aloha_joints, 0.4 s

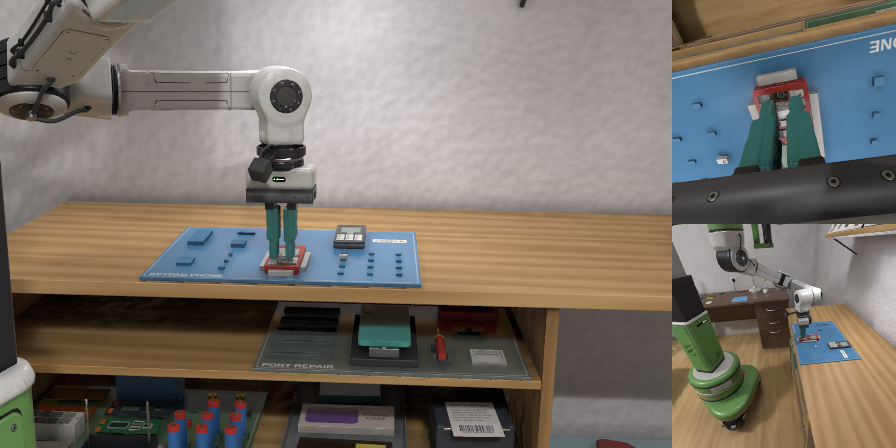R joints -70 66 106 120 -61 -89 -69, 650 18 38, 0 0 -100, -27 96 0, 12. Torso joints 446. Base. Camera -453 -466 366, 91 33 -23, 34 -94 1
[-1.219, 1.150, 1.850, 2.088, -1.069, -1.550, -1.202, 0.13, 0.446, 0.000, 0.000, 0.000]

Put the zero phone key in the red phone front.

[-1.227, 1.146, 1.858, 2.105, -1.061, -1.557, -1.221, 0.10, 0.446, 0.000, 0.000, 0.000]
